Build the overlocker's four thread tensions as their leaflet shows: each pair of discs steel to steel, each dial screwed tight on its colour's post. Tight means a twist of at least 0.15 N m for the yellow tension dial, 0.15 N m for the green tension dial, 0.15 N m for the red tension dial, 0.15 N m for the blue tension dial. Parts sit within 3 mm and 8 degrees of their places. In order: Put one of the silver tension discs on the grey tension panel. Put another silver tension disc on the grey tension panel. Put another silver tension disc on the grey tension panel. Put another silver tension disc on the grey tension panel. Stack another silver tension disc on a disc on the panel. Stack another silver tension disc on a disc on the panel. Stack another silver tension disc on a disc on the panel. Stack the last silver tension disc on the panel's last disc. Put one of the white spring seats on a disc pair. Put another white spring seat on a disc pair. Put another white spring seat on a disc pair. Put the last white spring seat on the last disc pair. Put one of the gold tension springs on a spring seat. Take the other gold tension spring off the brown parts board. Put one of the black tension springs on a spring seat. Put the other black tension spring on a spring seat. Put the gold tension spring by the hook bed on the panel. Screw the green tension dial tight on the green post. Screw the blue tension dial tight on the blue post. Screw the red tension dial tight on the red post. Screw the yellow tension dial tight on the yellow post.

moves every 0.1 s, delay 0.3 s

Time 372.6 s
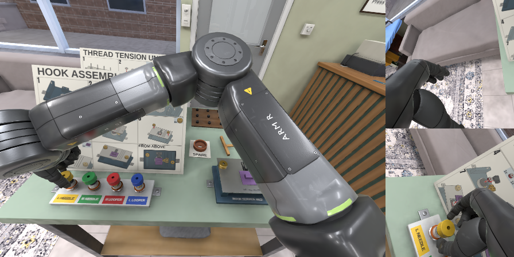C540 R427585300500600500434500575022t515521624i515572626m507544574r490540566l479539559e515519315 L379524260500600500548500412096t515512623i521394624m504394625r487393622l472396602e376532188 E471532

Ri500497500
Rt500505498i501493498
Rt501515495i503483494m500500497r500500498l500501498
Rt502525491i504474490r500500497l501500497
Rt503528490i505472489m500500497
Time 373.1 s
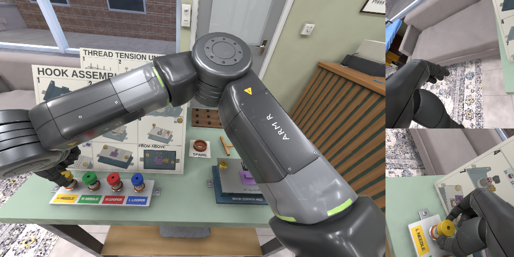C540 R427584300500600500434500575014t515526625i515567626m507544574r490540566l479539559e515519315 L379524260500600500548500412096t515512623i521394624m504394625r487393622l472396602e376532188 E471532

R502499499500503500500t502528490m500500497r500500497l501501498
R501499500500518500500m500500497r500500497l501501498
R501498500500534500500m500500497l500500498e473512488
R501498500500542500500m500500497r500500497l500500498e467530490 Le500501499
R502499500500544500500e466528486
